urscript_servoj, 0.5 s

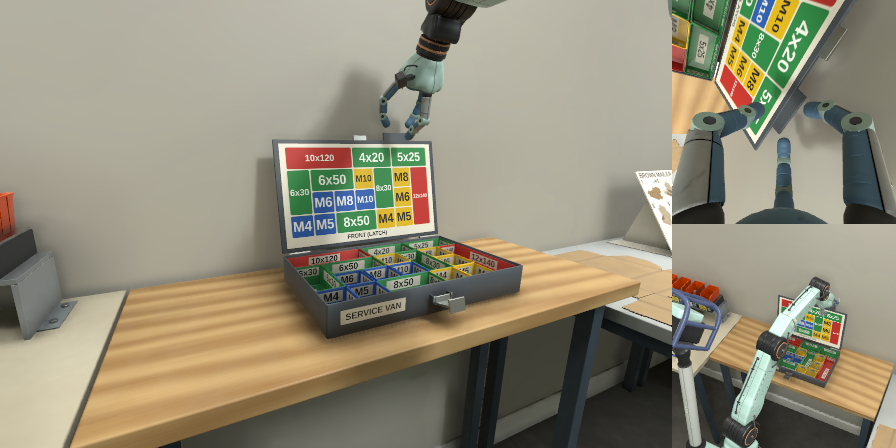R joints 11 25 47 8 65 -12, 679 -95 313, 53 0 -85, 85 0 53, 52, tips 0 -34 147, 29 17 146, -30 17 147. Torso joints 162. Base. Camera 35 352 268, 89 -39 -23, -40 -91 0
servoj([0.1881, 0.4369, 0.8262, 0.1433, 1.1324, -0.2020])
rq_move(162)
set_thumb([0.000, -0.034, 0.147])
set_index([0.029, 0.017, 0.146])
set_middle([-0.030, 0.017, 0.147])
set_torso([0.162])
set_base([0.000, 0.000, 0.0000])

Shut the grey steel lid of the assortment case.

servoj([0.1883, 0.4600, 0.7934, 0.1495, 1.1126, -0.2023])
rq_move(163)
